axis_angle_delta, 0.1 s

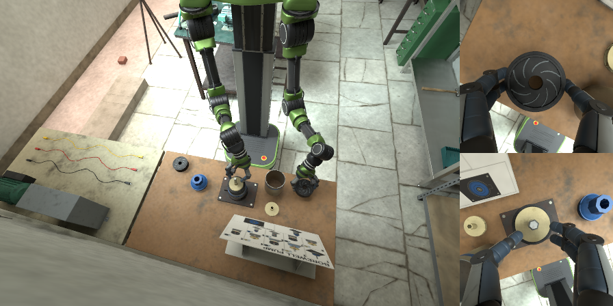R 655 62 995, 35 -17 -92, -21 -97 10, 43, tips 0 -31 145, 12 29 146, -12 29 146. L 593 397 874, 34 15 -93, 41 -91 0, 82, tips 0 49 145, 12 -50 147, -12 -50 146. Base. Camera 1019 224 1961, -44 -21 -87, -24 96 -10

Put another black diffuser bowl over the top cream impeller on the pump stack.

right position: -3.1 -4.6 0.5; rotation: 0.78 0.02 -0.62 1.0; gripper: 8.6; thumb: 0.0 -2.4 0.0; index: 0.0 2.4 0.0; middle: 0.0 2.4 0.0
left position: 0.0 -0.2 6.8; rotation: -0.40 -0.45 -0.80 0.6; gripper: 6.8; thumb: 0.0 -3.7 -0.7; index: 0.0 3.1 -0.3; middle: 0.0 3.0 -0.3
base: 0.0 0.0 0.0
